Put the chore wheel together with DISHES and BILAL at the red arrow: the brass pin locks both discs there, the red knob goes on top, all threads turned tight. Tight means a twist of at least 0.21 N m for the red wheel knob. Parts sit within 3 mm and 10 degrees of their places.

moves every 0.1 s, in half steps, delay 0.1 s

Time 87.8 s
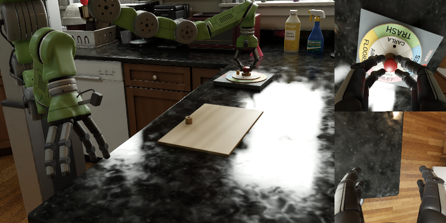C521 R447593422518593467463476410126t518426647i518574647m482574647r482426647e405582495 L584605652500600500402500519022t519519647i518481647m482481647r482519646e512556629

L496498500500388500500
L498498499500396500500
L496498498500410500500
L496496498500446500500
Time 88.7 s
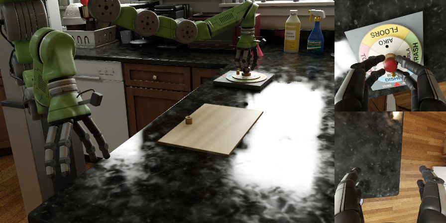C521 R447593422518593467463476410126t518426647i518574647m482574647r482426647e405582495 L584605652499600500427499431022t519519647i518481647m482481647r482519646e512556629

Lt500495500i500506500m500506500r500495500
L496498500501510498500t500495500i500506500m500506500r500494500
L496498500499546497500t500495498i500508497m500508497r500492497
L496498500500586500500t500486494i500520490m500521490r500479490
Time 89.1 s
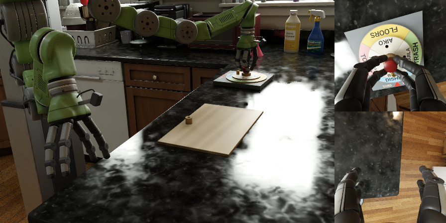C521 R447593422518593467463476410126t518426647i518574647m482574647r482426647e405582495 L584605652500600500423500437009t519513647i518487647m482487647r482514647e512557629

L498496499500606500500t500483491i500527485m500526485r500473485
L498496499500612500500
L496494498501614498500t499483491i500527485m500525486r500473486
L494492499501614498500m500525486r500473486
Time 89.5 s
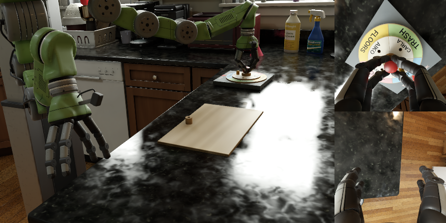C521 R447593422518593467463475410126t518426647i518574647m482574647r482426647e405582495 L585606652500600499400500499001t520509645i518491645m482493645r482510645e512556629

L496494500500612500500r500474486
L496494500500612500500t498487494i500525487m500524487r500475487
L496494500500612500500t498489494i500523488m500521488r500477488
L495494502500612500500t498490495i500521489m500519489r500479489
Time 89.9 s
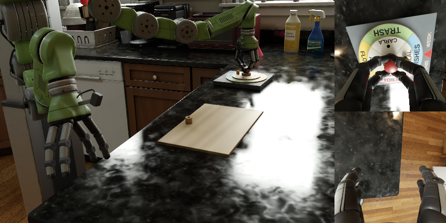C521 R447593421518593467463476410126t518426647i518574647m482574647r482426647e405582495 L585606652500600500432500574000t521505644i518491645m482493645r482510645e512556628

L495494502500612500500t497492496i500519491m500517491r500482491
L496496503500612500500t497494497i500517492m500515493r500484493
L496496503500614500500t498495498i500515493m500514494r500485494
Re501498498 L496496503501614498500i500514494m500513494r500486494e502498501
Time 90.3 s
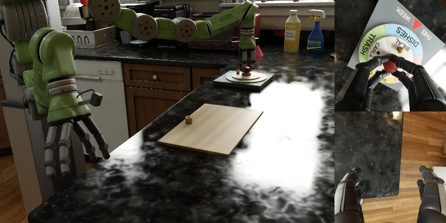C521 R447593421518593467463476410126t518426647i518574647m482574647r482426647e405582495 L584606651500600500519500598000t521506644i518491646m482493645r482510645e512554628

L498496504501612498500t498496498i500513494m500512494r500487494
L499498502500610500500i500512495m500511495r500488495
L499498502500598500500t498497499i500511496m500510496r500490496
L499498502501584498500t498498499m500509496
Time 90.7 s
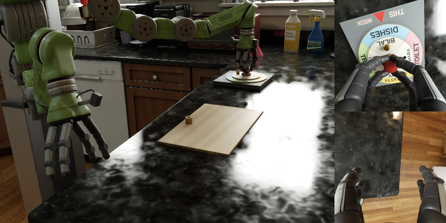C521 R447593421518593467463476410126t518426647i518574647m482574647r482426647e405582495 L584606652500600500579500561000t521506644i518491646m482492646r482510646e511554628

L499498502501574498500i500510496r500491496
L499498502500566500500t498499500i500509497m500508497r500492497
L499500502500556500500i500508497m500507497r500493497
L499500502500548500500
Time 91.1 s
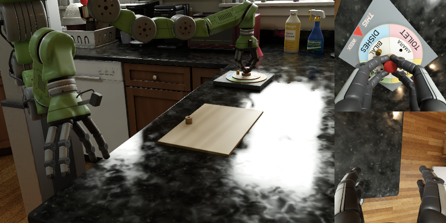C521 R447593421518593467463476410126t518426647i518574647m482574647r482426647e405582495 L584606652500600500600500509000t521506644i518490646m482492646r482510646e511552628

L500500500500528500500t498501500i500507497m500506498r500494498
Li500506498m500505498r500495498
Lt498502501i500505499m500504499r500496499
Lt498502501
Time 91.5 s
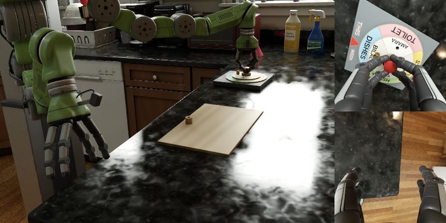C521 R447593421518593467463476410126t518426647i518574647m482574647r482426647e405582495 L584606652500600500599500487000t521506645i518490647m482491646r482511646e511551628

L500500500501504498500i500506498
L498500499500526500500i500505497
L498500499500548500500i500505498m500504499
L500500500498556499500i500504499m500503499r500497499
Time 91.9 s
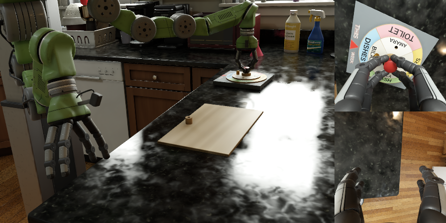C521 R447593421518593467463476410126t518426647i518574647m482574647r482426647e405582495 L584605652500600500597500474002t520507645i518489647m482491646r482511647e511551628

L500500500498552499500t498502501m500502499
L497500501500546500500
L497500501501538498500i500505499r500498500
L500500500501524498500i500504498
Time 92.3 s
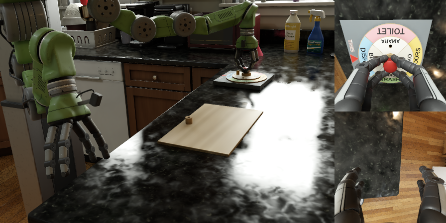C521 R447593421518593467463476410126t518426647i518574647m482574647r482426647e405582495 L584606652500600500581500441004t520508646i518488648m482493646r482512647e511549628

hold
Lm500499500
Li500504499
L500500500500504500500t498502501
L499500502500524500500
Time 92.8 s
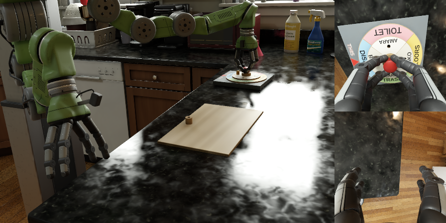C521 R447593421518593467463476410126t518426647i518574647m482574647r482426647e405582495 L584606652500600500577500436004t520507645i518487647m482493646r482512647e511549628

L499500502500544500500
L499500502500552500500
L499498502500548500500
L500498500500542500500r500498499
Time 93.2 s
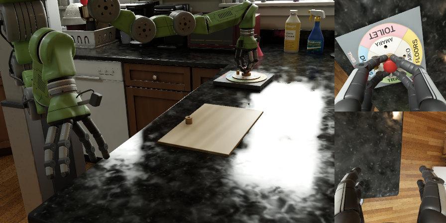C521 R447593421518593467463476410126t518426647i518574647m482574647r482426647e405582495 L584606652500600500555500417004t521506645i518486648m482495645r482511647e511547628

L500498500501536498500
L500496500501524498500
Li500506498m500496502r500498499
hold
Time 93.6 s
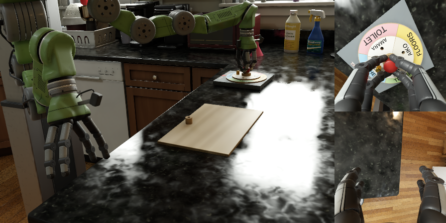C521 R447593421518593467463476410126t518426647i518574647m482574647r482426647e405582495 L584606652500600500537500407002t522505645i518486648m482498644r482512647e510547628

L502496501
hold
hold
L502498501500532500500t498500500m500495502
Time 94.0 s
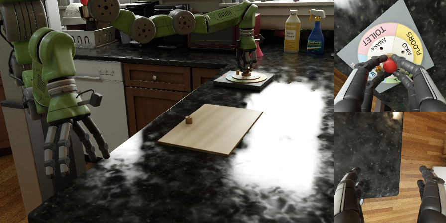C521 R447593421518593467463476410126t518426647i518574647m482574647r482426647e405582495 L584606652500600500537500407007t521509646i518486648m482498644r482511647e511547628

L502498501500560500500
L501496503498562499500
L501496503498550499500
L502496501501530498500
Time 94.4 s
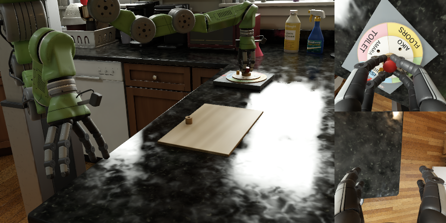C521 R447593421518593467463476410126t518426647i518574647m482574647r482426647e405582495 L584606652500600500506500400005t521507646i518485648m482500643r482513647e511545628

hold
L503496499500504500500
hold
hold
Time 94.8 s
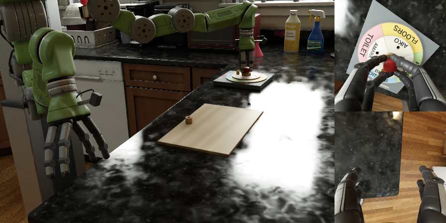C521 R447593421518593467463476410126t518426647i518574647m482574647r482426647e405582495 L584606652500600500494500400005t522507646i518485648m482502643r482513647e510545628

Lt498502501i500507498
Lt498507501i500502498m500486504r500501499
Lt497516502i500492499m500476505r500510500
Lt497521501i500486498m500469504r500515499
Lt498516500i500486499m500468505r500514500
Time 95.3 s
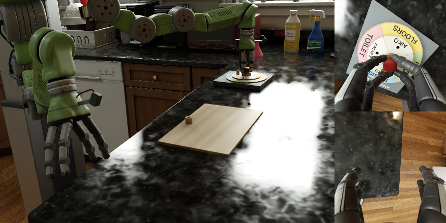C521 R447593421518593467463476410126t518426647i518574647m482574647r482426647e405582495 L584606651500600499493499400021t520518647i518481648m482498642r482518647e511544628

Li500490499m500467504
Li500496500r500504500
Lm500496500
Lm500504500
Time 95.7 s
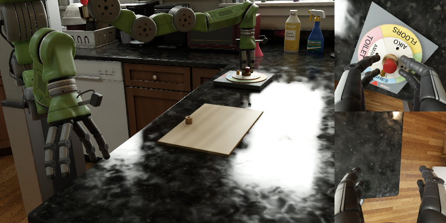C521 R447593421518593467463476410126t518426647i518574647m482574647r482426647e405582495 L585606652500600500493500400044t518530647i518470647m482466647r482529647e511544628

hold
hold
hold
L497496501m500501500
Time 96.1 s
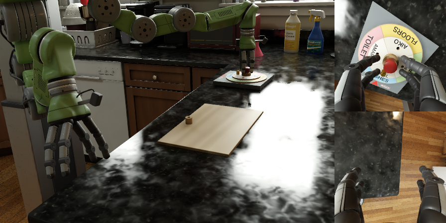C521 R447593421518593467463476410126t518426647i518574647m482574647r482426647e405582495 L584606652500600500493500400044t518530647i518470647m482469647r482530647e511544628

L497486501
L496470500501498498500
L490444497502490492500
L483428494504478484500
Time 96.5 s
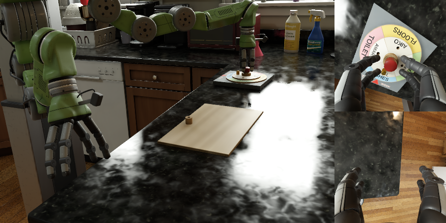C521 R447593422518593467463476410126t518426647i518574647m482574647r482426647e405582495 L585603652500600500493500400044t518530647i518470647m482470647r482530647e510543628

L471432490505464473500
L458444486505452464500
L447456485502446461500
L444462483496446460500
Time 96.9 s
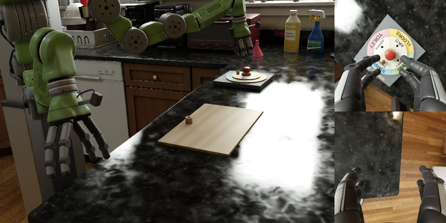C521 R447593421518593467463476410126t518426647i518574647m482574647r482426647e405582495 L580590650519598506518502402044t518530647i518470647m482470647r482530647e498552624

L447472485495458466500
L455480486496472476500
L469488491497484487500
L480492495497492496500
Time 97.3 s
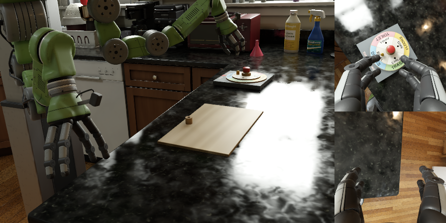C521 R447593421518593467463476410126t518426647i518574647m482574647r482426647e405582495 L570583647541590513546491412044t518530647i518470647m482470647r482530647e482566619

L490498497
hold
hold
hold
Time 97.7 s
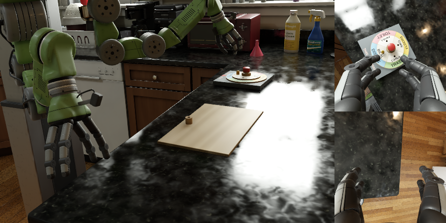C521 R447593421518593467463476410126t518426647i518574647m482574647r482426647e405582495 L568582647542590513549490413044t518530647i518470647m482470647r482530647e479567618

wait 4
L499500502
hold
L497498501
hold
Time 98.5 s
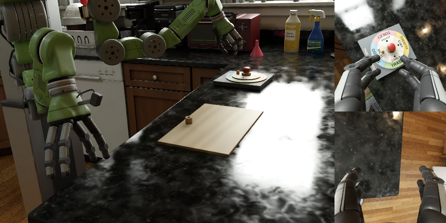C521 R447593421518593467463476410126t518426647i518574647m482574647r482426647e405582495 L568582647542590513549490413044t518530647i518470647m482470647r482530647e480567618

hold
hold
hold
hold
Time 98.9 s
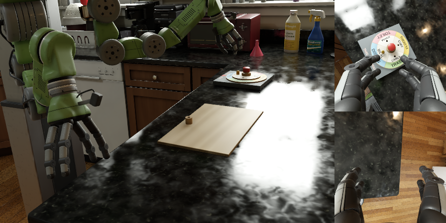C521 R447593421518593467463476410126t518426647i518574647m482574647r482426647e405582495 L568582647542590513549490413044t518530647i518470647m482470647r482530647e480567618

hold
hold
hold
hold
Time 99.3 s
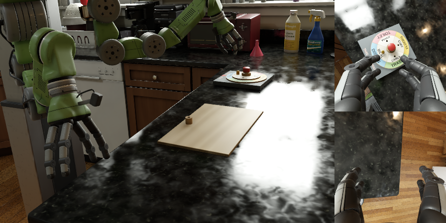C521 R447593421518593467463476410126t518426647i518574647m482574647r482426647e405582495 L568582647542590513549490413044t518530647i518470647m482470647r482530647e480567618

done
